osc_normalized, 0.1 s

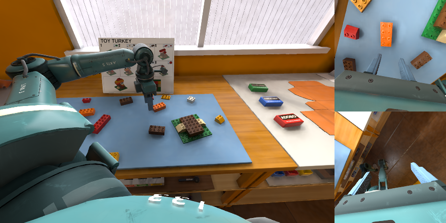R 359 -319 300, 0 0 -100, 0 -100 0, 110. L 397 390 72, 0 0 -100, -50 -87 0, 48. Base. Head 38 41. Camera 96 52 418, 59 46 -66, 61 -79 0

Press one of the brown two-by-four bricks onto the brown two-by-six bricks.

[0.000, 0.000, 0.000, 0.000, 0.000, 0.000, -1.00, -0.005, 0.179, 0.004, -0.002, 0.002, 0.021, 0.12, 0.000, 0.000, 0.000, 0.000, 0.000]
